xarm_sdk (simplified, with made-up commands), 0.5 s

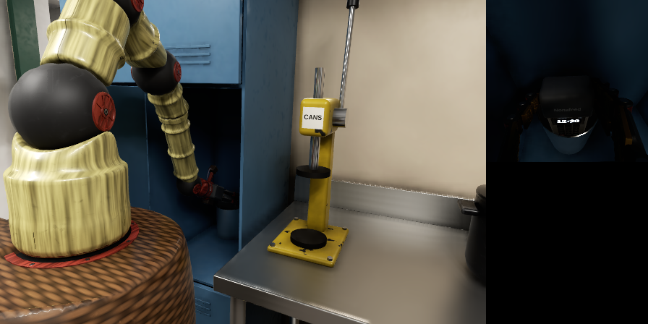R 820 174 -21, 90 -4 -44, -4 -100 2, 79. Camera -258 -426 404, 87 44 -22, 45 -89 2
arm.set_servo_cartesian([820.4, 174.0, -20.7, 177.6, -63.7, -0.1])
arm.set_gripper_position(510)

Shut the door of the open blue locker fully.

arm.set_servo_cartesian([818.7, 173.8, -19.8, 177.5, -63.8, 0.1])
arm.set_gripper_position(610)
